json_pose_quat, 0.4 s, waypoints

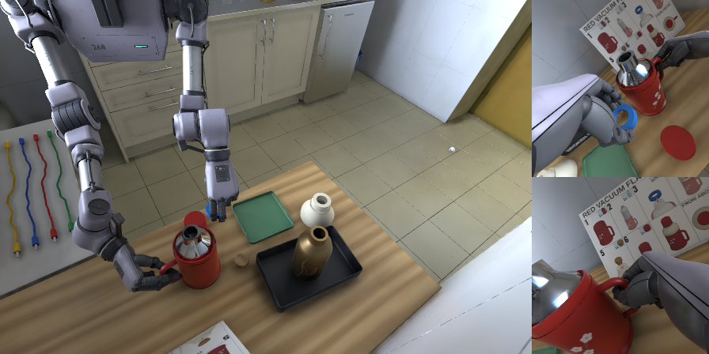R 712 116 88, 3 91 -42, 100 -4 -1, 0, tips 15 46 123, 21 53 126, 5 44 124, -12 43 56, -28 41 51. L 579 234 157, 1 -7 -100, -100 -9 0, 45, tips 15 -17 124, 23 -76 125, 5 -76 125, -12 -43 55, -28 -40 51. Base. Camera 1031 241 776, -65 18 -74, 19 98 7
{"right": {"position": [0.712, 0.116, 0.088], "rotation": [0.375, -0.608, -0.585, -0.385], "gripper": 0.000, "thumb": [0.015, 0.046, 0.123], "index": [0.021, 0.053, 0.126], "middle": [0.005, 0.044, 0.124], "ring": [-0.012, 0.043, 0.056], "little": [-0.028, 0.041, 0.051]}, "left": {"position": [0.579, 0.234, 0.157], "rotation": [0.024, 0.737, -0.675, 0.027], "gripper": 0.045, "thumb": [0.015, -0.017, 0.124], "index": [0.023, -0.076, 0.125], "middle": [0.005, -0.076, 0.125], "ring": [-0.012, -0.043, 0.055], "little": [-0.028, -0.040, 0.051]}, "base": [0.000, 0.000, 0.000]}

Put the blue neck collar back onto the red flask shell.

{"right": {"position": [0.712, 0.115, 0.088], "thumb": [0.018, 0.070, 0.111], "index": [0.020, 0.035, 0.118], "middle": [0.005, 0.034, 0.117], "ring": [-0.012, 0.042, 0.056]}, "left": {"position": [0.631, 0.203, 0.231], "rotation": [0.051, 0.735, -0.674, 0.055], "gripper": 0.030, "thumb": [0.016, -0.028, 0.123], "index": [0.023, -0.070, 0.124], "middle": [0.005, -0.070, 0.124], "little": [-0.027, -0.039, 0.052]}}
